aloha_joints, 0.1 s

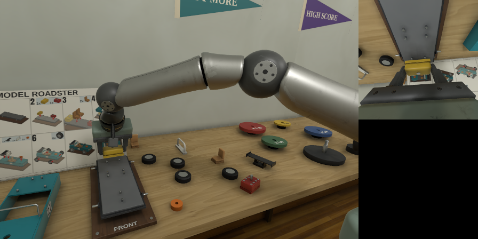R joints 45 62 13 47 -40 59 -112, 582 -555 940, -1 -47 -88, 100 -2 0, 63. Torso joints 517. Base. Camera 638 93 1250, -39 -87 -31, -91 40 3
[0.778, 1.084, 0.227, 0.817, -0.690, 1.023, -1.952, 0.58, 0.517, 0.000, 0.000, 0.000]

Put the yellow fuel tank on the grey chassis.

[0.773, 1.107, 0.220, 0.807, -0.696, 1.005, -1.943, 0.53, 0.517, 0.000, 0.000, 0.000]
